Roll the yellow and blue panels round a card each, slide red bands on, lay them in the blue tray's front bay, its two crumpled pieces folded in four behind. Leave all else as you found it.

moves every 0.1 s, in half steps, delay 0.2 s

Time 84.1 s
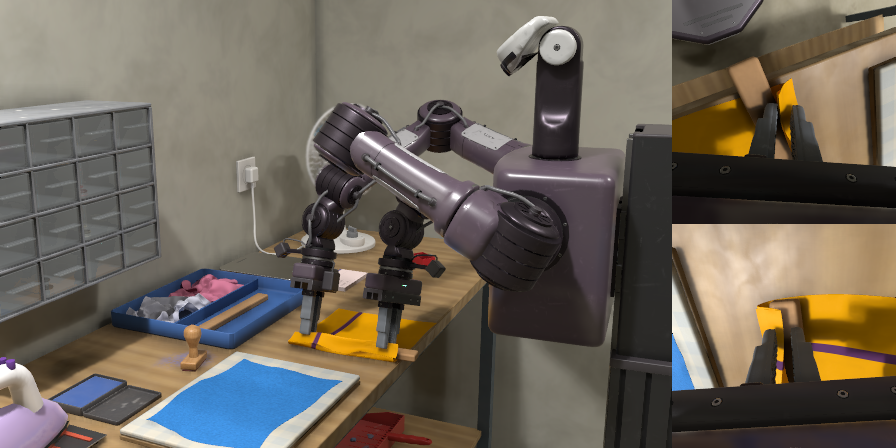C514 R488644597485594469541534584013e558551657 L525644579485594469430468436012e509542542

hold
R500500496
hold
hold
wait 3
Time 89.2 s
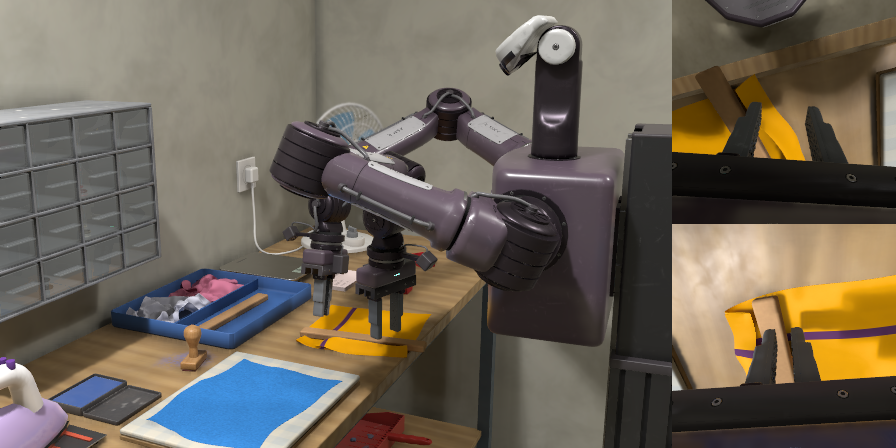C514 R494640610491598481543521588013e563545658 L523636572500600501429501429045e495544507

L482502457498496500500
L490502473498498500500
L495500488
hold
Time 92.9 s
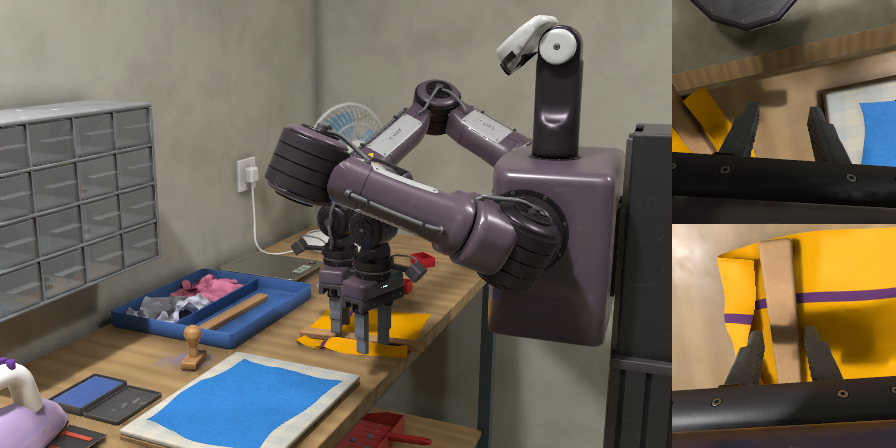C514 R504644601500600500533500594037e554542647 L518637562500600500432500427045e495545496

R502506500
hold
hold
R502498500500500500496
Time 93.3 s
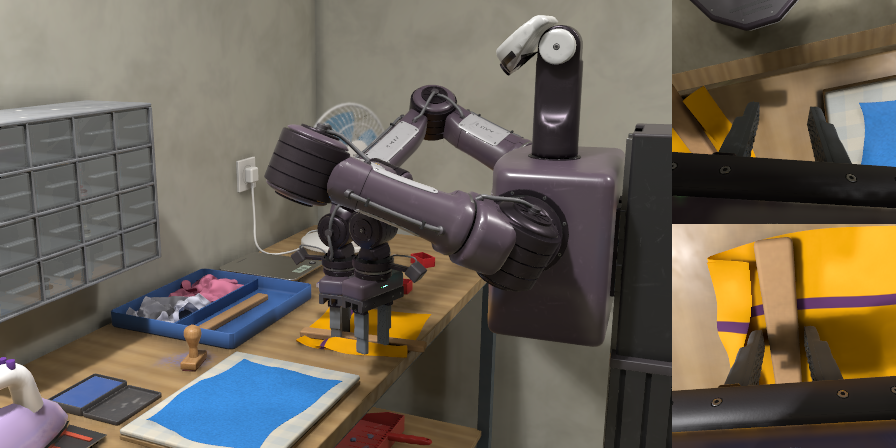C514 R504648602500600500533500594037e553543647 L518637562500600500432500427045e495545496

hold
hold
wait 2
R502500500500500502496
hold
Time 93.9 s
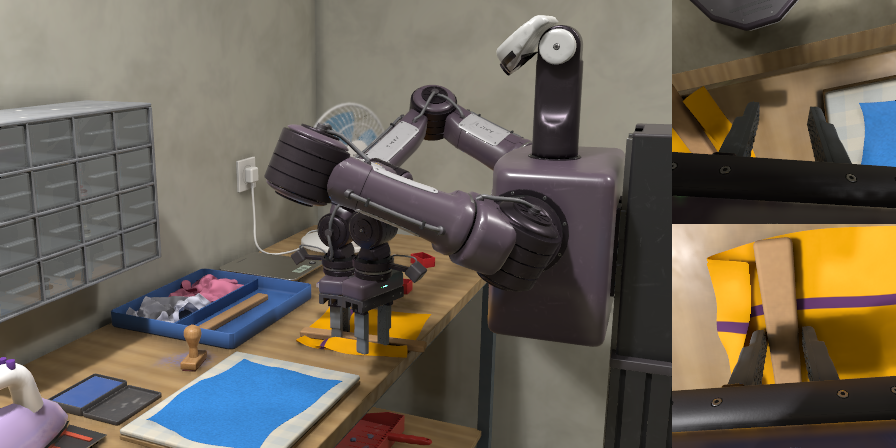C514 R504648602500600500533500594033e553543647 L518637562500600500432500427045e495545496

R502498500500500500496
hold
R502498498500500500496
hold
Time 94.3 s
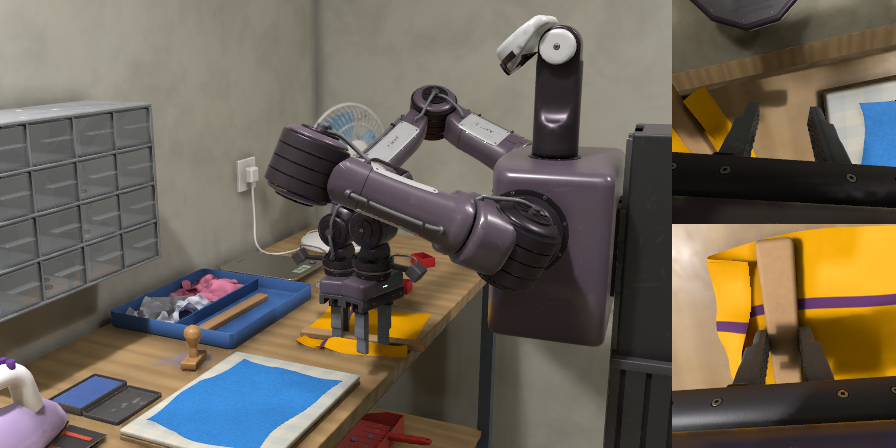C514 R504648602500600500533500594028e553543647 L518637562500600500432500427045e495545496

R502500500500498500496
hold
hold
R504496502
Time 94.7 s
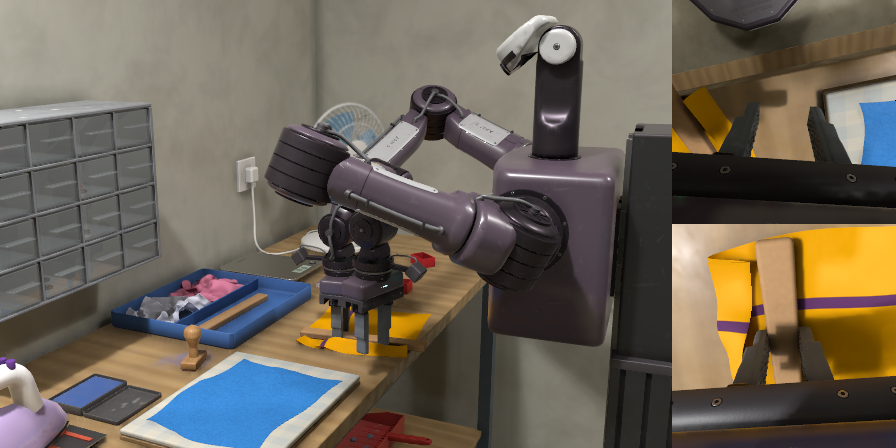C514 R504648602500600500532500595027e553543647 L518637562500600500432500427045e495545496

R504494506
R505494510
R507498511
R507502509
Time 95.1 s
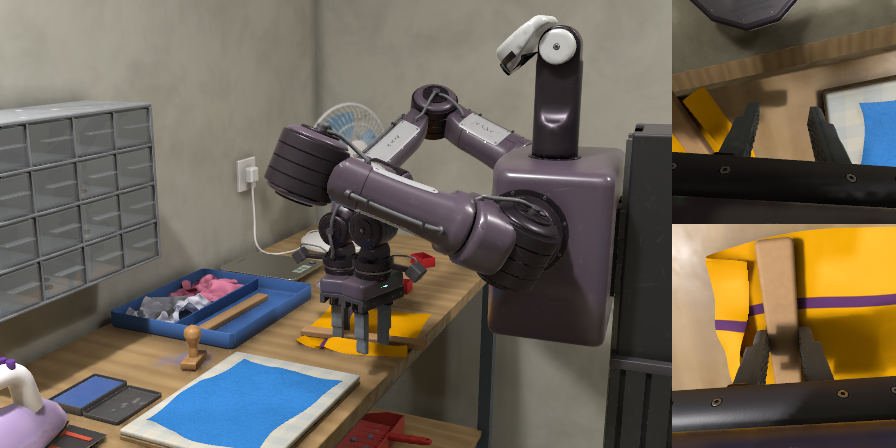C514 R504647603500600500532500595027e554543648 L518637562500600500432500427045e495545496

R505504508
hold
hold
hold
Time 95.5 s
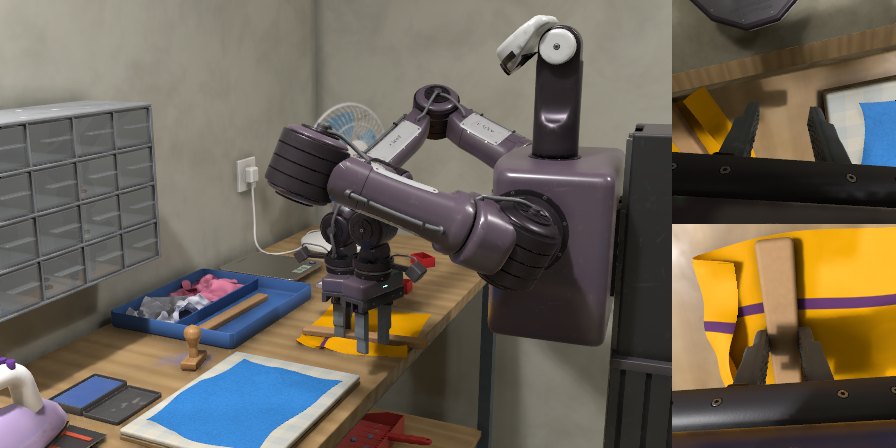C514 R505648604500600500532500595027e555543649 L518637562500600500432500427045e495545496

R502498500500502500510
hold
R502500500500500500500
R502500498
hold
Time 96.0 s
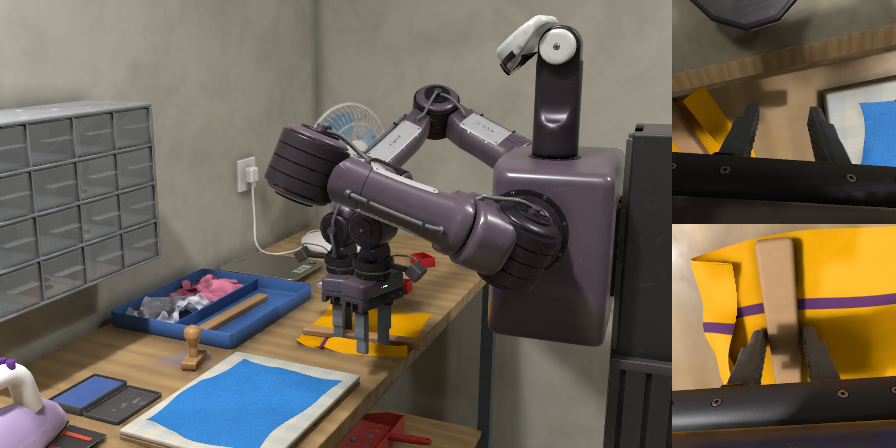C514 R505648605500600500533500594037e555543649 L518637562500600500432500427045e495545496

hold
R502498500
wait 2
R502490500
R500478500
R496468496
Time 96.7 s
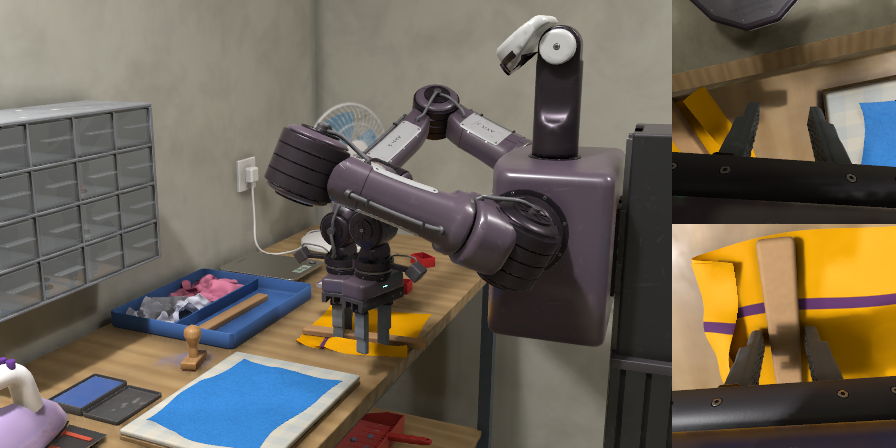C514 R505648604500600500533500594037e555543649 L518637562500600500432500427045e495545496

R485464491500502500503
R467476485500506500500e484490471
R452492478500510500504
R446500474500510500500
